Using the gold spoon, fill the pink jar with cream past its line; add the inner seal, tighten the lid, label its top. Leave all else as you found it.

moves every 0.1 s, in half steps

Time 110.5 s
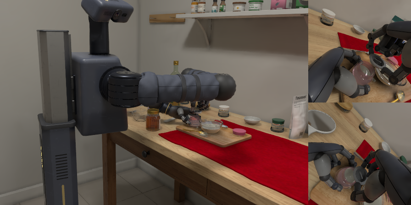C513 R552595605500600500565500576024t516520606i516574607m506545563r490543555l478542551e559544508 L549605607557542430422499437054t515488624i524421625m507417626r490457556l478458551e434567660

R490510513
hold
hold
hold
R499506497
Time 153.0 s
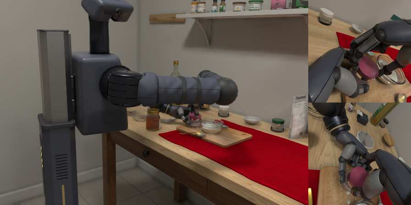C513 R549596606499600500485500599048t511514624i525575625m507580625r490541557l478541551e560546503 L549605607555542428421499439052t514486624i524421626m507417626r490457556l478458551e434565660

R502498501500522500500
R502500501500518500500t515541487r500502499 Lt507461489
hold
hold
Rt516540488i497482496m498477493 Lt506463490i497522495m499522494
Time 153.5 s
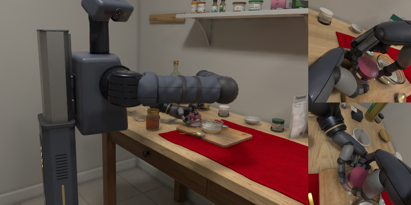C513 R548596606499600500494500600048t510514624i525575625m508580625r490543556l478542551e561545503 L549605607555542428420499439052t514486624i524421626m507417626r490457556l478458551e434565661

Rt509520498i498491499m499489498 Lt503481497i499511498m499511498
R502498501t500499500i499500500m500500501 Lt499500500i500499500m500499500
Rt500498500i500502500m500501500 Lt500502500i500498500m500498500
Rt500498500i500503500m500503500 Lt500502500i500497500m500497500
Rt501497500i500504500m500503500 Lt500503500i500497500m500497500
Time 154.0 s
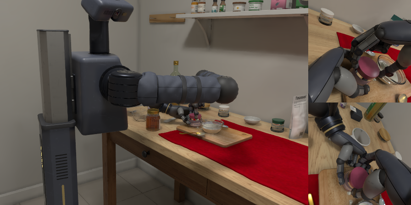C513 R549596606499600500495500600053t509511624i525577625m508582626r490543556l478542551e561545503 L549605607556542429421499438057t514488624i524417626m507415626r490457556l478458551e434566660

Rt502492500i499509500m499508500r500499502l500499502 Lt500510500i500493500m500493500r500501502l500501501
Rt504491500i499511500m498514499r500498506l500499503 Li499490500m500494499r500503504l501503503
Rt504494500m498514499r500498504l501497504 Lt501506500i499491499m499498499r500502506l500502505
Rt503498500i499504500m498513499r500498506l501498505 Lt501501500i499494499m499501499r500501504l500501503
Rt502501500m498510499r500499505l500500503 Lt501499500i500498500l500500502
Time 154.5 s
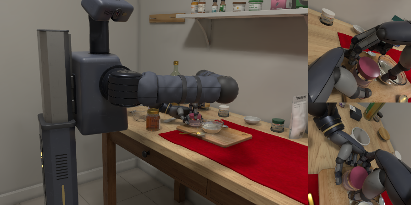C513 R549596606499600500496500600073t514503624i524589625m506593625r490541561l479539555e561545502 L549605607556542429422499438075t515497624i523405625m506409625r490460562l478461556e434566660

Rm499508499r500499505l500500503 Li501501500m500501500r500500502l501500502
Rr500500502 Lt500499500
R499492502r500500501l500500502 Li501504500r500500502
R499482502 Li501504501r500500502l500500502
R499468502502502501500l500500502 Li500504501r500500502
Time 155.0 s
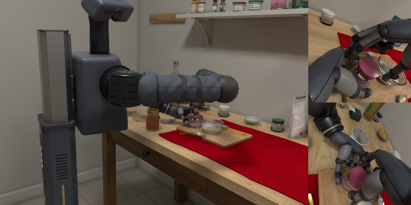C513 R549594606499600500496500600074t515504624i524589625m506596625r490540566l478539559e561544502 L549605607556542429422499438073t515496624i524406625m506410625r490460564l479461558e434566660

R500458500504506502500m500504500l501500501 Li500504501r500500502l500500502
R502460496507514503500m501497501 L496496505
R503468493510522507500m501492501 L491492511i500502500
R504476491512526507500m501490501 L485488520
R506482492512528507500m500493500 L482486523e471490503
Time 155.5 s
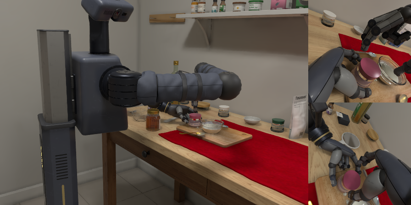C513 R549585605496600508512493599072t515504624i524589625m506593625r490540566l479539560e562541498 L548603609556542429422499438070t515496624i524411626m506410625r490460566l479461560e432564661

R506486492512528507500 L480480526
R503486493514528508500 L478474526
R503488493512524507500 L481464524
R503490493508518506500 L484452522
R502494496505512504500 L487454516
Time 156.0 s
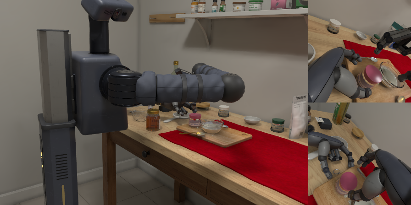C513 R551581603492598520535484592070t515504624i524589625m506590625r490540566l479539560e563542492 L542595616556542429422499438070t515496624i524411626m506410625r490460566l479461560e424556662

L491464511
L495480507
L498492504
hold
hold
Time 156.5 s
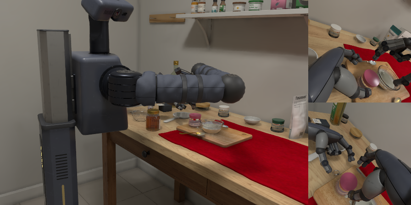C513 R551581603492597521537484591070t515504624i524589625m506590625r490540566l479539560e563542492 L541590618556542429422499438070t515496624i524411626m506410625r490460566l479461560e422552663

Lt500499500i498501500m499500500r500503500l501502500
Lt502483500i497515500m498513500r500501505l501500505
Lt503476500i498513500m497511501r499498509l501499507
Li499512500m498511501r498498509l498499508
Li500510500m500511500r498497509l498498508
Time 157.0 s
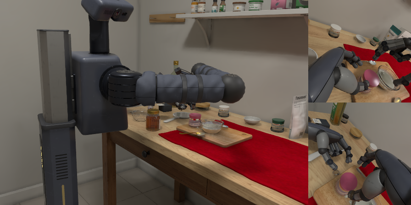C513 R551581603492597521537484591070t515504624i524589625m506590625r490540566l479539560e563542492 L541590618556542429422499438038t518476625i521424626m503421626r489459574l479461566e422552663

Li500510500m500511499r499496509l498498508
Li500509500m501511499r500496509l499497508
Lr500495509l499496507
Lr500494509l500495507
Lm500501500r500493508l500494507
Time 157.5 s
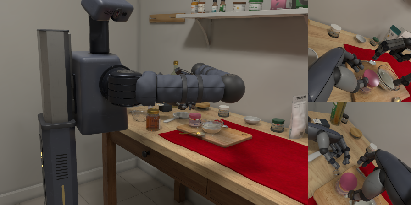C513 R551581603492597521537484591070t515504624i524589625m506590625r490540566l479539560e563542492 L541590618556542429422499438022t518472624i521435626m504435625r488453588l476456578e422552663

Lr500492508l500494507
Lr500492508l500493506
Lr500491507l500492506
R500498500502502501500 L499498502r500490507l500492506
R503498497504508502500 L492496509507498499500r500490506l500491505
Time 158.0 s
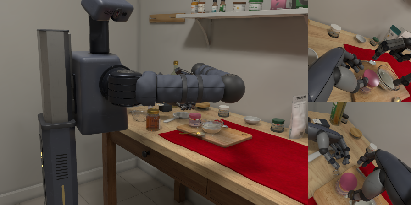C513 R551581604492597521538483591070t515504624i524589625m506590625r490540566l479539560e563542492 L541590618556542429422499438022t518472624i521435626m504435625r488440600l477445589e422552663

R508500492507518503500 L484494523516496498500r500489506l499491505
R511500489512528507500 L468488545529494497500r500489505l499491504
R511498489516534509500 L454482563539492495500r500491504l500494503
R512498488518536510500 L445480574545490495500r500493504l500495503
R512498488518536510500e499524487 L443478578550490495500r500495503l500497503
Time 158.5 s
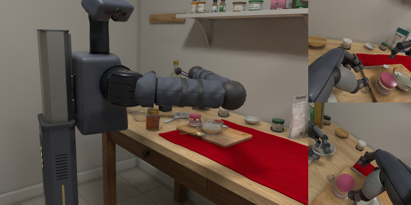C513 R554581601493594535561477576070t515504624i524589625m506590625r490540566l479539560e563548488 L532587632562559448426520436022t518472624i521435626m504435625r488425609l476434595e408546661

R514498488518536510500e498526488 L445478579551490493500r500496503l500497503
R514498488518538510500e497526497 L444480581550490495500r500496503l500497503
R514500488518538510500 L443482578550490495500r500496503l500497502
R511500489518536510500 L443482578551490493500r500496503l500496502
R511500489517536512500 L446488577548488494500r500496503l500496502
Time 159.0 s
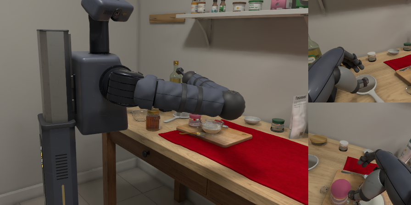C513 R557580599499587550583473549070t515504624i524589625m506590625r490540566l479539560e562555486 L518582653568571482433550445022t518472624i521435626m504435625r488419613l476429599e390541653

R511498489517536512500e498518506 L448496576545490495500r500496503l500496502e452506471
R511500489518536510500e493526512 L452504573544492495500r500496502l500497502
R511500489516538509500e491528520 L455512570541492496500r500495502l500496502
R511500489515538511500 L457520564536492496500r500495502l500496502
R513500490518536510500 L463524556532492496500r500496502l500496501
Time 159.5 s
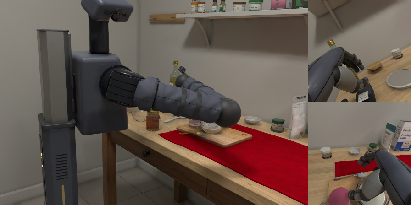C513 R561579596511577563597478510070t515504624i524589625m506590625r490540566l479539560e561562490 L503583676571567520441573467022t518472624i521435626m504435625r488411618l475422603e380545646

R510500491518536510500 L474520541525496498500r500496502l500496501
R510504491516536509500 L482516527518498499500r500495502l499496501
R507516494510526507500 L492508514r500495501l499496501
R506524496507514505500e493516506 L498502506r499495501l499496501
R503516497504506502500e497504501 L500500500r499495501l500496501
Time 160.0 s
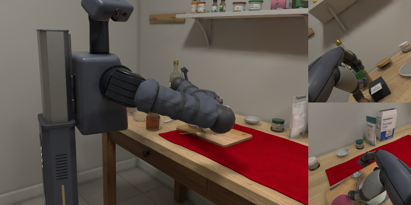C513 R564582595523570567597486482070t515504624i524589625m506590625r490540566l479539560e558569494 L499587683572563530443578475022t518472624i521435626m504435625r488403620l474415605e379546645

Lr500495501l500496500
Lr500495500l500496500
Lr500494500l499495500
R500500500 L500502500r500495500
L503512499r500495500l499496500
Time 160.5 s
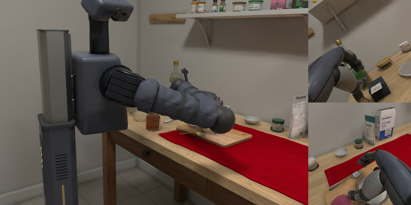C513 R564582595524570567597486481070t515504624i524589625m506590625r490540566l479539560e558569494 L499587683572563530442578475022t518472624i521435626m504435625r488394621l474408605e379546645

L504526500r500496500l499496499
L506536502l499496499
L507542503l500496499
L508544501l500497500
L506542501l500497500
